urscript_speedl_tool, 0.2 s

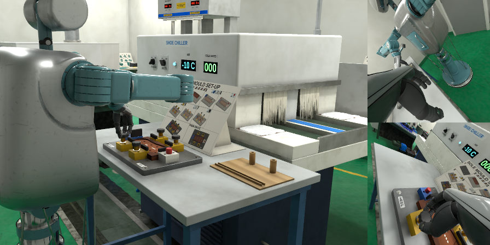R -237 355 1330, -1 100 -1, 40 1 92, 23, tips 14 28 124, 24 66 125, 6 65 125. L -498 289 1590, 0 100 0, -40 0 92, 64, tips 15 -7 124, 21 -87 126, 4 -86 125. Base. Camera 442, 0 23 97, 100 -1 0

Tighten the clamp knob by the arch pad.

speedl(in_tool([0.001, -0.002, 0.000, 0.00, 0.01, 2.02]), a=5) # right
rq_move(228) # right
set_thumb([-0.011, -0.070, 0.018]) # right
set_index([0.006, 0.041, 0.010]) # right
set_middle([0.000, 0.035, 0.013]) # right
speedl(in_tool([0.000, 0.000, 0.000, 0.00, 0.00, 0.00]), a=5) # left
rq_move(83) # left
set_thumb([0.000, 0.000, 0.000]) # left
set_index([0.000, 0.000, 0.000]) # left
set_middle([0.000, 0.000, 0.000]) # left
set_base([0.000, 0.000, 0.00])
